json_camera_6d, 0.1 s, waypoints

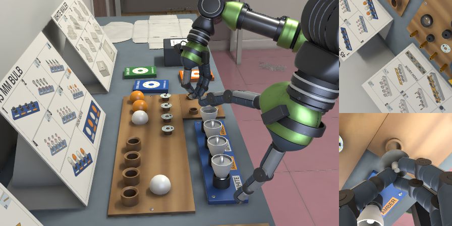R 77 -60 1212, 6 86 50, 72 -39 58, 0, tips 0 -8 144, 12 12 147, -12 3 145. L 84 48 626, -61 39 69, 27 92 -29, 126, tips 0 75 145, 12 -74 147, -12 -74 147. Base. Camera 581, -2 -89 -46
{"right": {"position": [0.077, -0.060, 1.212], "rotation": [-0.691, -0.323, 0.647, 0.720, -0.387, 0.576], "gripper": 0.000, "thumb": [0.000, -0.008, 0.144], "index": [0.012, 0.012, 0.147], "middle": [-0.012, 0.003, 0.145]}, "left": {"position": [0.084, 0.048, 0.626], "rotation": [0.745, -0.007, 0.667, 0.266, 0.920, -0.288], "gripper": 0.126, "thumb": [0.000, 0.075, 0.145], "index": [0.012, -0.074, 0.147], "middle": [-0.012, -0.074, 0.147]}, "base": [0.000, 0.000, 0.000]}

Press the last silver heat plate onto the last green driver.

{"right": {"position": [0.098, -0.054, 1.132], "rotation": [-0.737, -0.300, 0.605, 0.673, -0.404, 0.619], "gripper": 0.000, "thumb": [0.000, -0.002, 0.142], "index": [0.012, 0.004, 0.144], "middle": [-0.012, 0.002, 0.144]}, "left": {"position": [0.084, 0.048, 0.626], "rotation": [0.745, -0.007, 0.667, 0.266, 0.920, -0.287], "gripper": 0.126, "thumb": [0.000, 0.075, 0.145], "index": [0.012, -0.074, 0.147], "middle": [-0.012, -0.074, 0.147]}, "base": [0.000, 0.000, 0.000]}
